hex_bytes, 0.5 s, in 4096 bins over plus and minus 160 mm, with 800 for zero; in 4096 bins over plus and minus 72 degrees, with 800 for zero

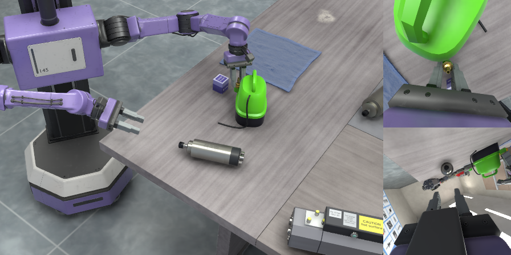R -157 1146 1184, 94 30 -18, 26 -23 94, 36. L 193 1177 1451, 6 97 -24, -97 0 -23, 24. Camera 2007, 1 70 72, 100 -2 0

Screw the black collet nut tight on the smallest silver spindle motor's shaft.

8008008008008008009DE8017F17F2800800800885
